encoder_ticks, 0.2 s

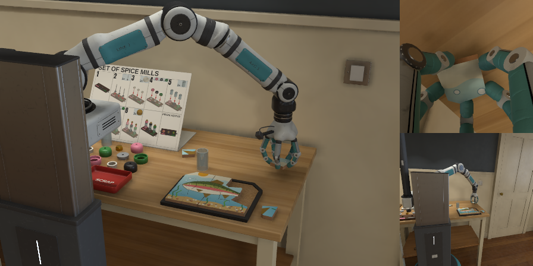R joints 58 60 69 0 50 -60, 411 -564 49, 0 0 -100, 100 2 0, 52, tips 0 -35 146, 31 -9 146, 19 25 146, -21 29 146, -33 -11 147. Torso joints 783. Base. Camera -1039 -856 781, 85 34 -40, 37 -93 -1
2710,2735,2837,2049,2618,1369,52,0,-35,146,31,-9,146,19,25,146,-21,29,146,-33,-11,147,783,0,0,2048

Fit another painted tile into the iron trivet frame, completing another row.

2721,2691,2914,2048,2585,1609,37,0,-26,144,20,-7,142,11,17,142,-14,18,141,-20,-6,142,783,0,0,2048
